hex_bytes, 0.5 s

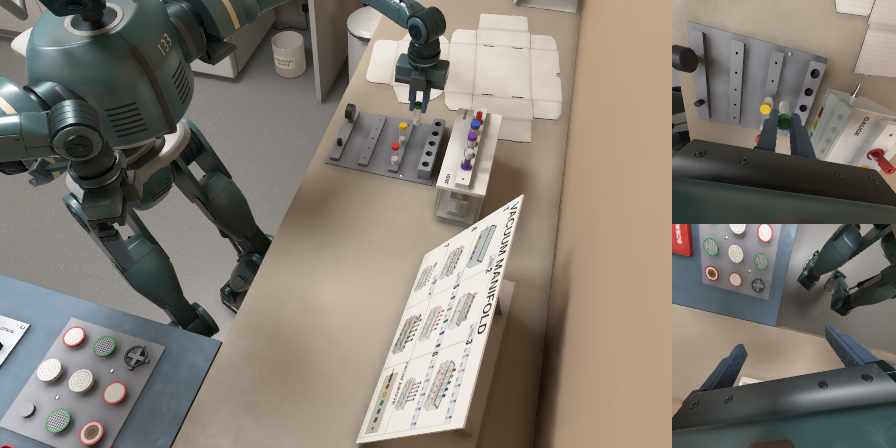R -355 684 529, -1 100 -1, -15 1 99, 110. L 158 859 1007, 0 100 0, 95 0 -31, 17. Base. Camera 992, -3 79 61, 100 4 0

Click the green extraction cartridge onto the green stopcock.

8008008008008008000005A1B84483800800800FFF800800800
